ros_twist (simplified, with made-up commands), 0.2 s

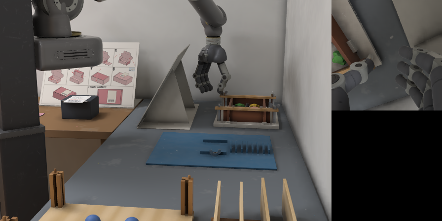R 766 167 98, 1 0 -100, -32 95 0, 41, tips 0 -35 177, 30 29 178, 0 29 178, -30 29 178. Base. Camera -450 -1319 453, 54 81 -23, 83 -55 -1

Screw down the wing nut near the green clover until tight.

twist: {linear: {x: 0.066, y: 0.050, z: -0.005}, angular: {x: 0.00, y: 0.03, z: -0.05}}
gripper: {position: 0.037}
thumb: {thumb_x: 0.000, thumb_y: 0.007, thumb_z: -0.003}
index: {index_x: 0.000, index_y: 0.000, index_z: 0.000}
middle: {middle_x: 0.000, middle_y: 0.000, middle_z: 0.000}
ring: {ring_x: 0.000, ring_y: 0.000, ring_z: 0.000}
cmd_vel: {linear: {x: 0.000, y: 0.000}, angular: {z: 0.00}}
